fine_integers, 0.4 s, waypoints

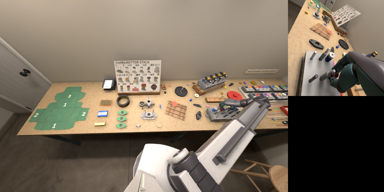R 623 -317 932, 0 1 -100, 32 95 1, 16, tips 14 30 122, 23 61 123, 6 62 122, -8 28 65, -17 31 57. Base. Camera 22 194 1678, 54 20 -82, 34 -94 0
62292,-31682,93161,-5097,-30979,-149,1647,1447,3023,12156,2324,6147,12262,646,6193,12249,-774,2822,6488,-1655,3069,5673,0,0,0

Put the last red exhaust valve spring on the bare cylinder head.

62234,-31697,92852,-5096,-30984,-140,129,1479,4177,11768,2237,5642,12148,613,5480,11966,-793,2836,6298,-1553,3082,5825,-4,6,0
